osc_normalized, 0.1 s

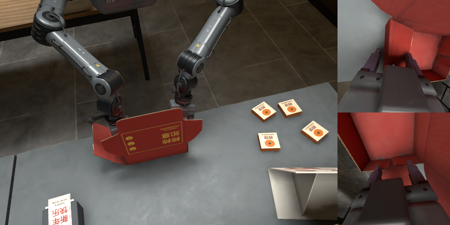R 612 -144 935, 1 0 -100, 100 0 1, 73. L 611 87 912, 31 -25 -92, -10 -97 23, 70. Base. Camera 1281 -35 1861, -62 8 -78, 22 97 -8

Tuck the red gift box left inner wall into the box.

[0.000, 0.000, 0.000, 0.000, 0.000, 0.000, -0.57, 0.006, 0.006, -0.048, 0.053, -0.086, 0.026, 0.15, 0.000, 0.000, 0.000]
